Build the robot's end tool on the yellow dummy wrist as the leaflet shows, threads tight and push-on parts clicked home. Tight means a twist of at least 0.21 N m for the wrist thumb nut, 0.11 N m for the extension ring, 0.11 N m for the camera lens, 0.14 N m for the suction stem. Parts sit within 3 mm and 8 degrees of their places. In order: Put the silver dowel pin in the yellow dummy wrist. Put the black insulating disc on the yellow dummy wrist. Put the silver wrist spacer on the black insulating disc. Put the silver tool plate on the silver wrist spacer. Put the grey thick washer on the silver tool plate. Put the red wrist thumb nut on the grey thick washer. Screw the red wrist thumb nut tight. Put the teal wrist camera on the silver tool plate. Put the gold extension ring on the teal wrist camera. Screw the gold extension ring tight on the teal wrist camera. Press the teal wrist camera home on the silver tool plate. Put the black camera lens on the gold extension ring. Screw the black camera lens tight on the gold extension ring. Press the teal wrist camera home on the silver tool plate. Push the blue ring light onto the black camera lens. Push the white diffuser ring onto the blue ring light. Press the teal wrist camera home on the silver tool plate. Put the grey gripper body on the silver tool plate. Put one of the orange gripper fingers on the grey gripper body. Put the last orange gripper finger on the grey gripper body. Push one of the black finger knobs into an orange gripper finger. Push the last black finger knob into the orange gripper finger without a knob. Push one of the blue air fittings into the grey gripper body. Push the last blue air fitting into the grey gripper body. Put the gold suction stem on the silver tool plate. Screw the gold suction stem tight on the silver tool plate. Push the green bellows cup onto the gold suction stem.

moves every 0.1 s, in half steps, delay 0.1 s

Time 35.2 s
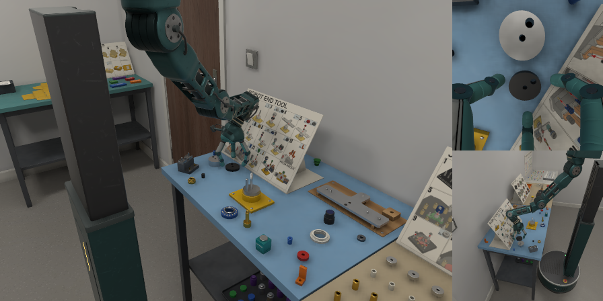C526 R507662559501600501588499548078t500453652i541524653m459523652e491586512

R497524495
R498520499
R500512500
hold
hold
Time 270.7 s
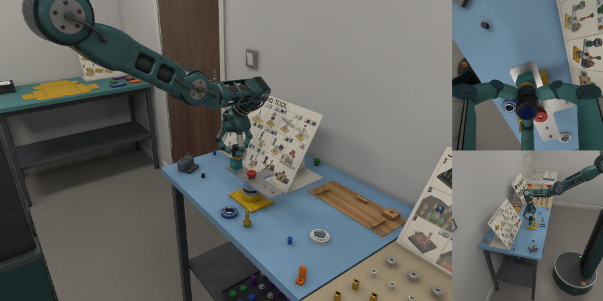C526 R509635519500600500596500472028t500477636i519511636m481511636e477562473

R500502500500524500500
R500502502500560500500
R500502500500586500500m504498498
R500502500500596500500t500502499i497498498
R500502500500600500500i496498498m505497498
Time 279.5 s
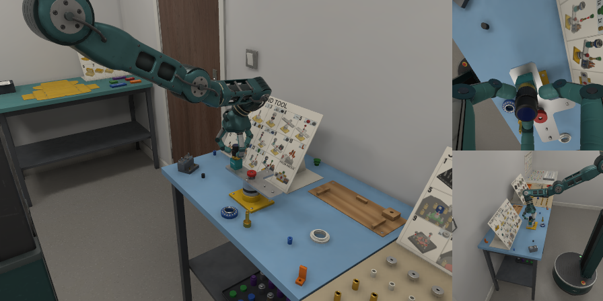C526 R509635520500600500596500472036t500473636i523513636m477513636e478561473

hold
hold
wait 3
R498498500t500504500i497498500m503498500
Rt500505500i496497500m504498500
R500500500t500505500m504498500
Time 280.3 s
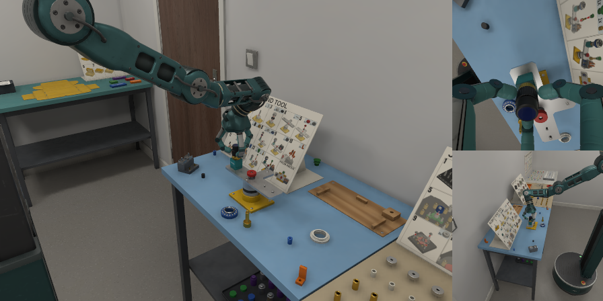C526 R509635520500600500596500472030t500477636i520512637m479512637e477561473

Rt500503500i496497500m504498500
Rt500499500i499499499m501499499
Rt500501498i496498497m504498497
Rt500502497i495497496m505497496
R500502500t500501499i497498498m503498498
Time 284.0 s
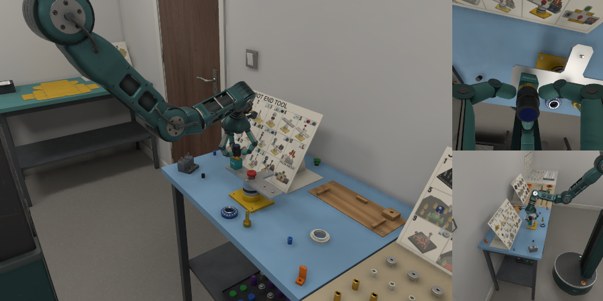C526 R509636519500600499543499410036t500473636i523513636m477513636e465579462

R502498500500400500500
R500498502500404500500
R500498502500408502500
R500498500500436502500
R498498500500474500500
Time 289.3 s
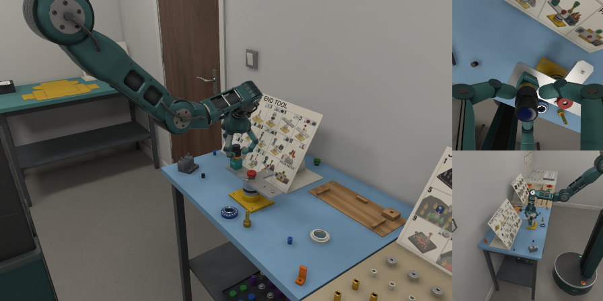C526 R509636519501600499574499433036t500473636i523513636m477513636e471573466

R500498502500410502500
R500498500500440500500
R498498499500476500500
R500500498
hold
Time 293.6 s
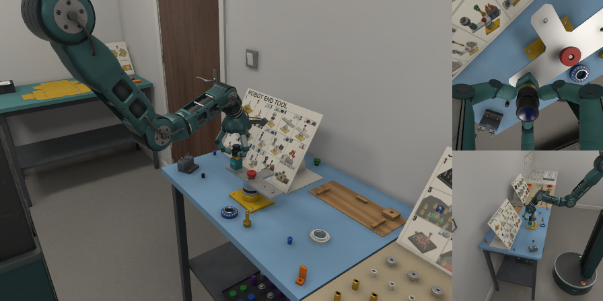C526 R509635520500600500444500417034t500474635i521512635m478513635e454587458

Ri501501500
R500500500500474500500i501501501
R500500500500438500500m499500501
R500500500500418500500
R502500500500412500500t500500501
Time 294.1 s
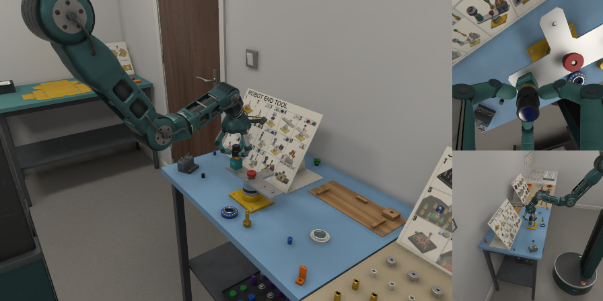C526 R509636520500600500479500402036t500473636i523513636m477513636e457586458

R502498500500410500500
R500498500500412502500
R500500500500412502500
R502500501500412500500
R502498501500438500500
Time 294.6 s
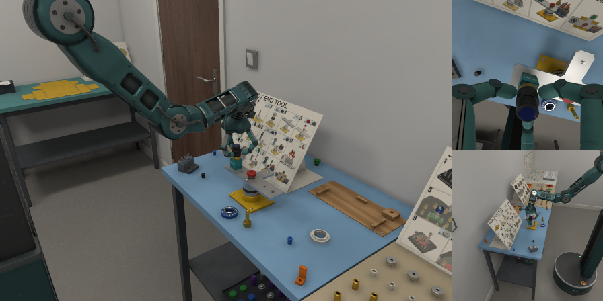C526 R509636520500600500551500414036t500473637i523513636m477513636e468577464

R500498500500474502500
hold
hold
hold
hold
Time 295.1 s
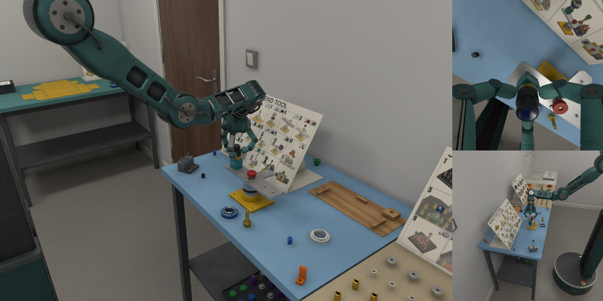C526 R509635520500600500567500426036t500473637i523513636m477513636e470574465

Rt500504500i497498500m503498500
Rt500505500i496498500m504498500
Rt500505500i496498500m504498500
R500500500t500504500i496498500m504498500
Rt500501498i497498498m503498498
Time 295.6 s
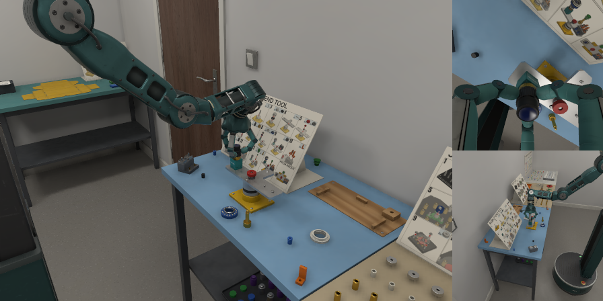C526 R509635520500600500567500426029t500478637i520511637m480512637e470574465

Rt500504496i493496495m508496495
Rt500507495i489493492m512493492
Rt500508495
R500498500500510500500t500507496
R500498500500544498500
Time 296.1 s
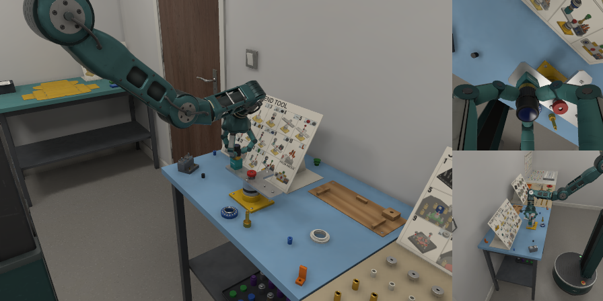C526 R509636520500600500561500421026t500478636i519511636m481511636e470575465

R500500500500574498500
R500500500500588500500
R500500500500590500500
R498500500502588500500
R498500500501590498500
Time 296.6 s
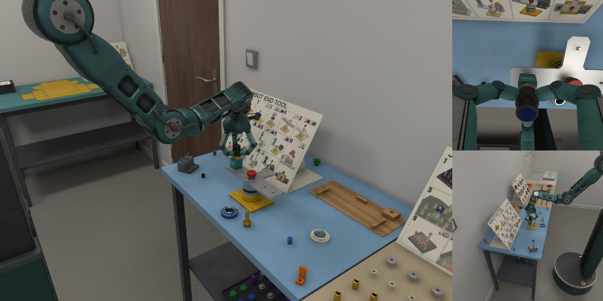C526 R509636519500600500486500401026t500478636i518510635m482511636e459585459

R499500502500590500500
R499500502500578500500
R500500502500546500500
R500500502500516500500
hold
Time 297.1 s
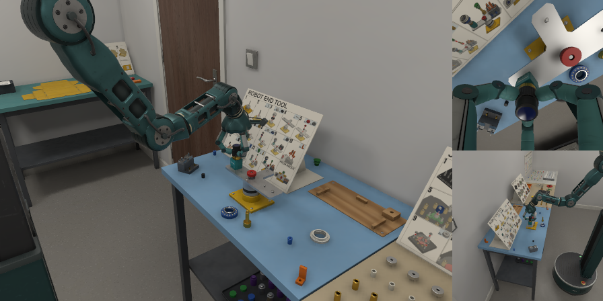C526 R509635520499600500445500417026t500478636i518511635m482511636e454587458

hold
Rt500505497i494496496m507496496
Rt500501499i498499499m502499499
Rt500499500i501500500m499500500
Rt500498500i501501500m499501500
hold
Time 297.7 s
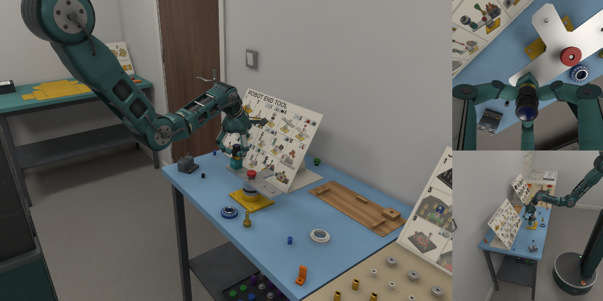C526 R509635520500600500444500417030t500476636i520511636m480512636e454587459

R498506500
R498510500
R500512498
R500512498
R500512500
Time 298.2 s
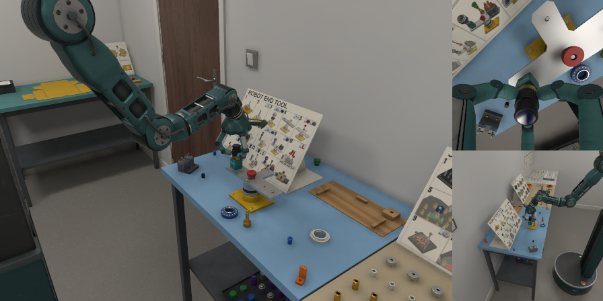C526 R509638520499600500444500417031t500475636i520512636m480512636e454587458

R500510500
R500510500
R500510500
R500510500
R500510500
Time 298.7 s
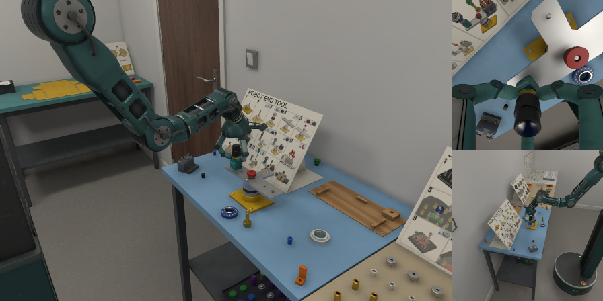C526 R509640520499600500444500417030t500475636i520512636m480512636e453587458

R500510500
R500510500
hold
R502508500t500501500
hold
R500502502m499501503
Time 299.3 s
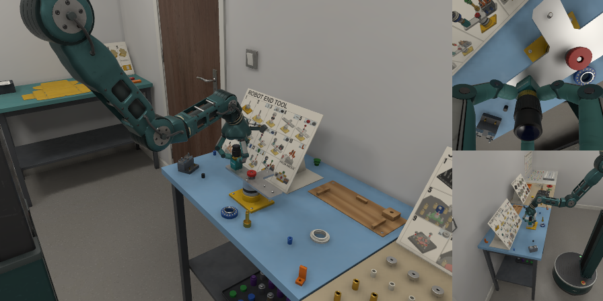C526 R509641520499600500444500417030t500475636i520512636m480511634e454587458

hold
R500502500t500501499
Rt500501499m499501503
hold
hold
R500500502
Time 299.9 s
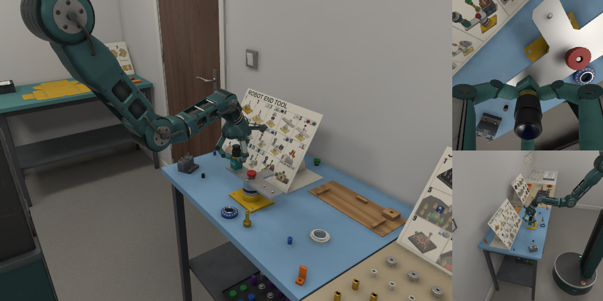C526 R509641520499600500444500417030t500475636i520512636m480511635e453587458

Rt500502499m498501503
hold
Rt500499500
R500504500t500496501i502501500m496502502
Rt500492500i507504500m490506501
R500506498t500493500m489506501
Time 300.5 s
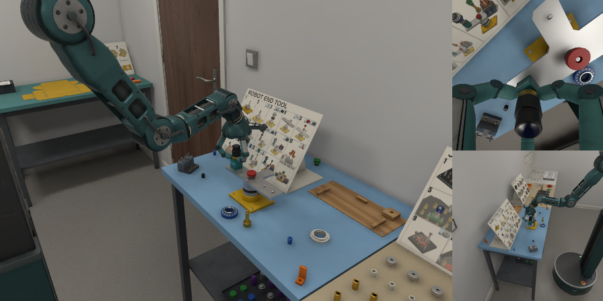C526 R509640520500600500444500417035t500473636i522513636m479512636e454587458

R498506499i505503501m489506502
R498500499t500499501m491505502
R500474500m499500500
R500448500m503498499
R500422498m504497499
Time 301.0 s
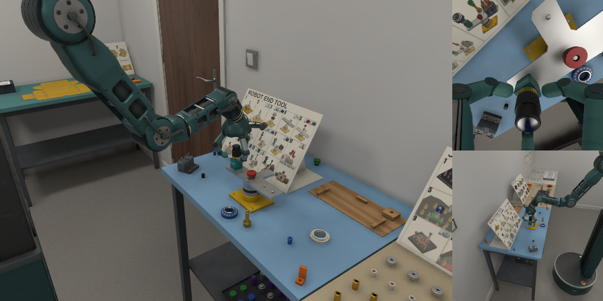C526 R509634520500600500444500417047t500469637i527516636m470517637e454587458

R498414490500490500500
R495436464500466500500
R492468438498442500500
R489500424498432500500
R489518424500428500500
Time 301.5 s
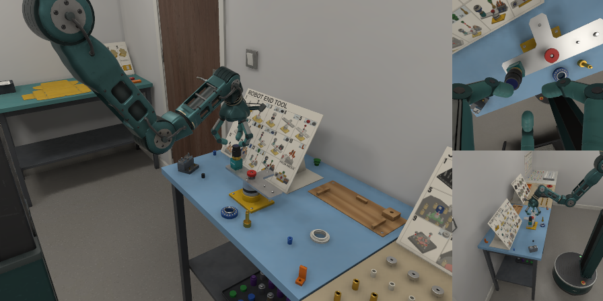C526 R507623509501600500477500403046t500469637i527516637m472516637e455589453

R489532424500428502500
R490542426499430502500
R490556428499432502500
R490568430499434502500
R491582440500444500500
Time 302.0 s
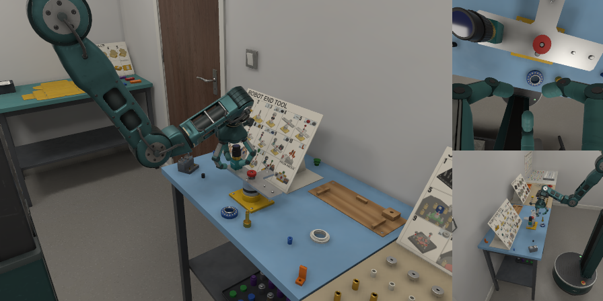C526 R504638487500600500546500411046t500469637i527516637m472516637e454592443

R493588454500456500500
R495588470498472500500
R498578484500484500500
R500562492500492498500
R501544498
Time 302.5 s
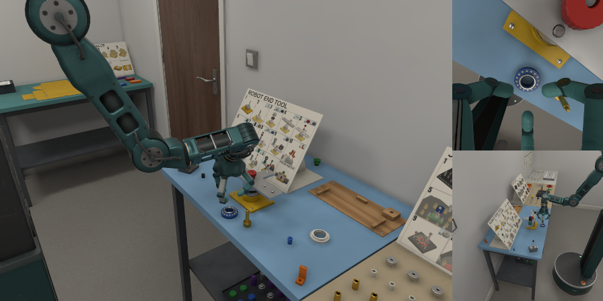C526 R503657481500600500562500422046t500469637i527516637m472516637e454592441

R500524500
R500506500500500500500
hold
R500500500
R500504500
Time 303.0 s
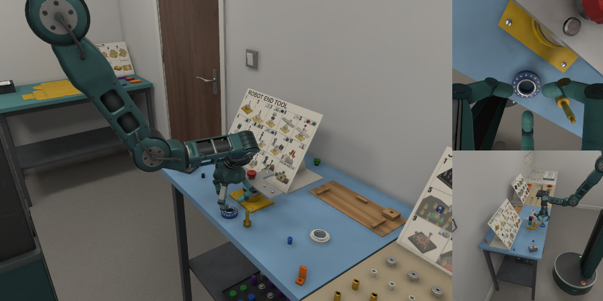C526 R503660481500600500563500422046t500469637i527516637m472516637e454592441

R498518500
R498532500
R498536500
R500528500
R500514500
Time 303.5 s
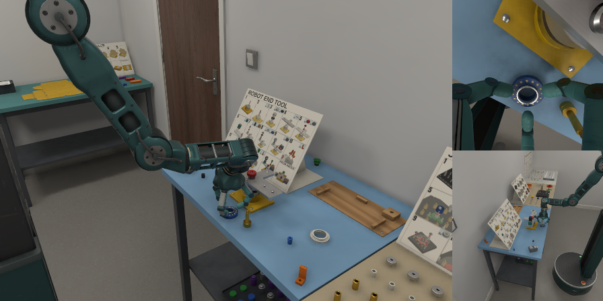C526 R503668481500600500563500422046t500469637i527516637m472516637e456592442

hold
R500500500
hold
Rt500501500i497498500m502499500
Rt500503500i496497500m504498500
Rm505497500
Rt500505500i496497500m505497500
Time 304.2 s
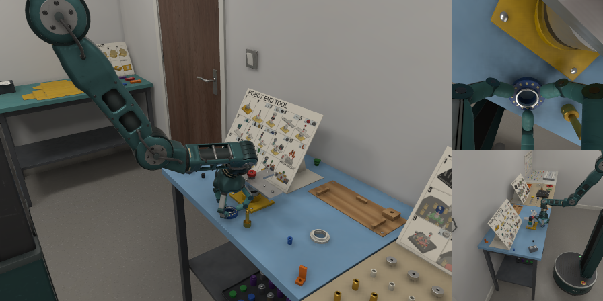C526 R503668481500600500563500422039t500471637i524514637m475514637e456591442

Rt500505500i496497500m505497500
Ri496497500m505497500
Rt500503500i496497500m505497500
Rt500503500i496497500m502499500
Rt500499499i499499499m502499499
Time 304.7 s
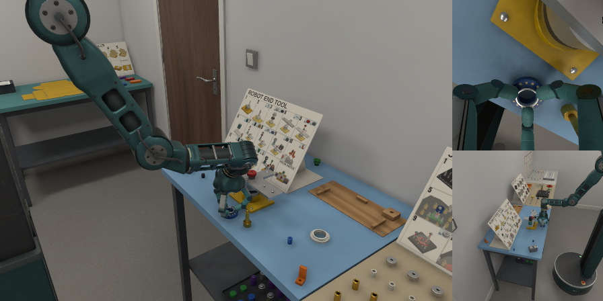C526 R503667481500600500563500422029t500476637i519511637m480511638e456591442

Rt500502497i495497496m506497496
hold
hold
Rt500502499i496498498
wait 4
R500478500
R500450500
R501426504
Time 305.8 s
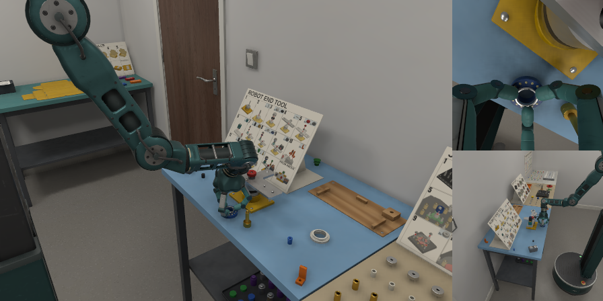C526 R503662481500600500563500422028t500476636i519511636m481511637e454592441

R500412506t500503499i495497497m506497497
R503404512t500504498i494496496m506496496
R505404519i493496496m507496496
R510406531502502500500t500505497m508495495
R513414542504504499500i492495495
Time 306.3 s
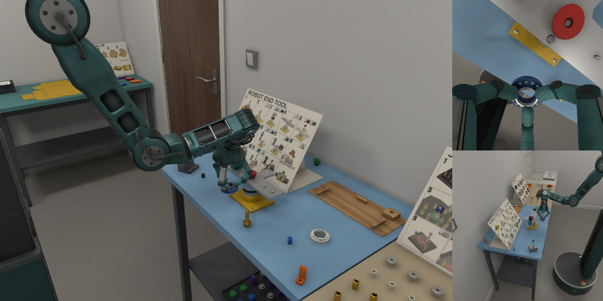C526 R504637485501600501562500422028t500476636i519511636m481511637e456591443

R514422556502504500500t500506496i491495494m509495494
R513432569t500505498i493496496m507496496
R511448582498500500500
R509464591496498501500
R511478590t500505497
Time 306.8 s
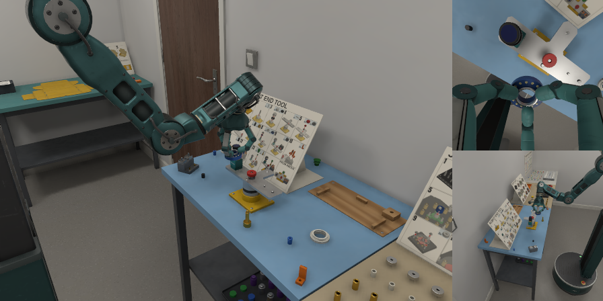C526 R507622502501600500561500421028t500476636i519511636m481511637e465583456

R512488581i492495495m508495495
R511506559t500506496i491494494m509494494
R508518539t500507495i490494493m510494493
R503514518
R501504504
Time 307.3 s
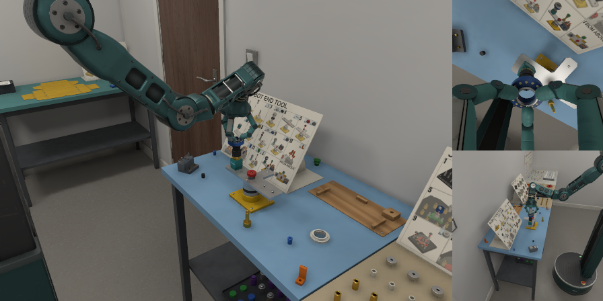C526 R509622519500600499562499421028t500476636i519511636m481511636e469575465

Rt500506497i492495495m509495495
Rt500505497i493495496m507496496
R500502500
R500504500
R502506500502502501500
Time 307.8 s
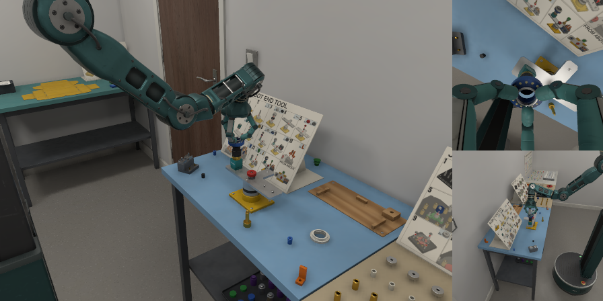C526 R509622520501600500561499421028t500476636i519511636m481511637e469575465

R502508500
R500510500
R500510500
R500512500
R500512500i493495495
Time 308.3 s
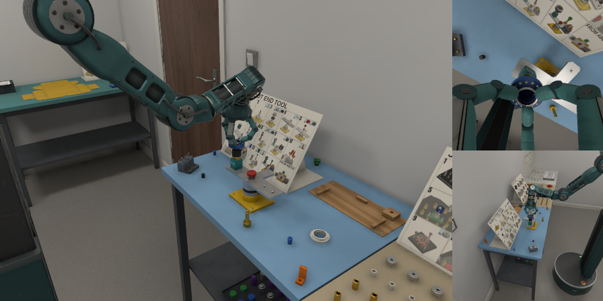C526 R510625520500600501561501421028t500476636i519511636m481511636e469576464

R500514500t500506496i492494494m508495495
R500512502i492494494
R500512500t500505497i493495495m507496496
R500510500
R500508500
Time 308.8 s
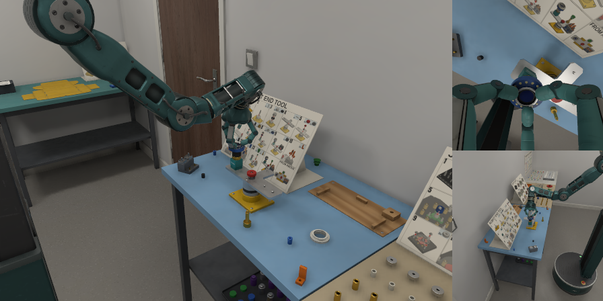C526 R509628520500600501561501421028t500476636i519511636m481511636e469576464

R500508500t500506497i492495495m508495496
Rt500507496i491494494m509495495
Ri490493494m510494495
hold
R500506502498500500500t500506497i492495495m508495496
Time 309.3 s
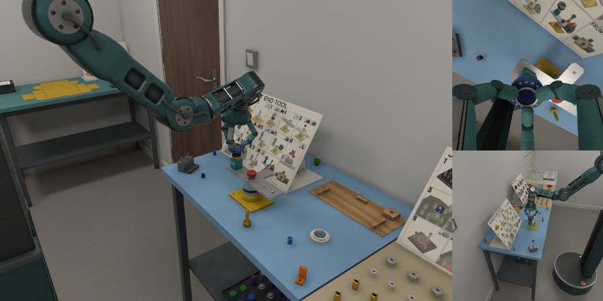C526 R509628519500600501561501421028t500476636i519511636m481511636e469576464

R500504502t500502499i497498499m503498499
R500502502t500499500i501500500m499500500
R500498502t500498500i501501500m499501500
R500494500t500497500i502501500m498501500
R502480493500504500500t500497500i503502500m497501500
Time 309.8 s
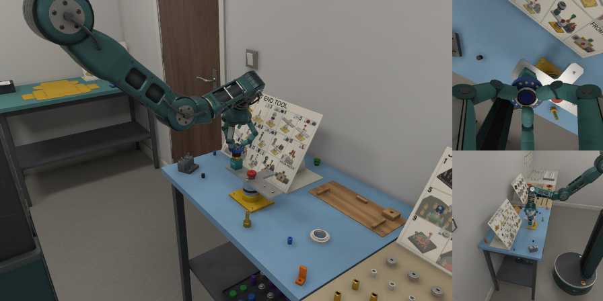C526 R510628520500600500561500421031t500474636i519511636m480512636e469576464

R505466480500510500500t500495500i506504500m494503500
R514466449500528500500i506504500m494503500
R522478418500548500500
R528496398500558500500
R531510393500560500500
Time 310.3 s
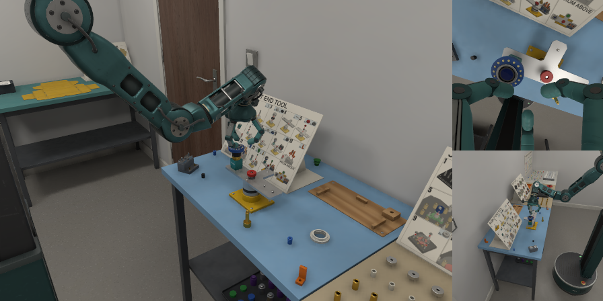C526 R515622501501600501527500404044t500469636i526515636m474515636e466583453

R529522396500562500500
R530526398498562500500
R528528398498560500500
R528528400500558500500
R526526409500552500500
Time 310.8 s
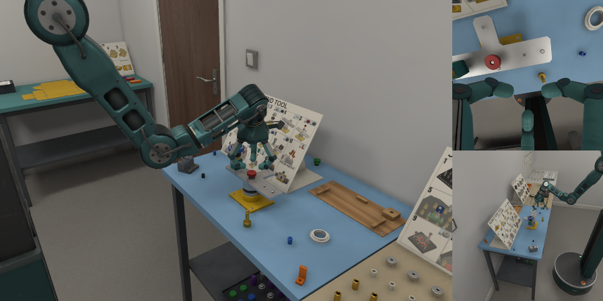C526 R522628475500600501476501403044t500469636i526515636m474515636e458591438

R523522420498546499500
R519518437498538499500
R513514453498528500500
R508508475498514500500
hold
